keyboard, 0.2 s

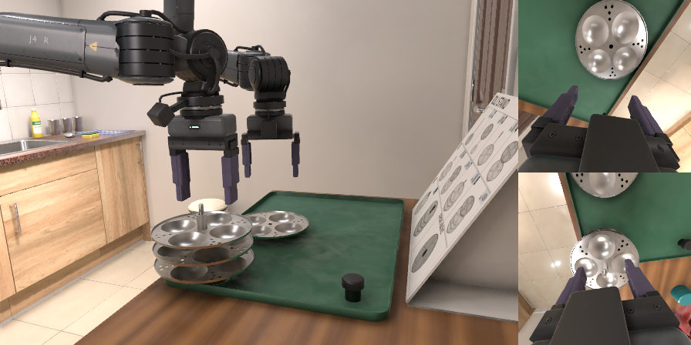R -89 170 621, 0 100 0, 94 0 -33, 72. L 20 196 879, 0 100 1, -99 0 11, 94. Base. Camera 308, -1 22 98, 100 4 0

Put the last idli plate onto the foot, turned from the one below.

R> d24 f4 w26 q3 z22 L> a1 f27
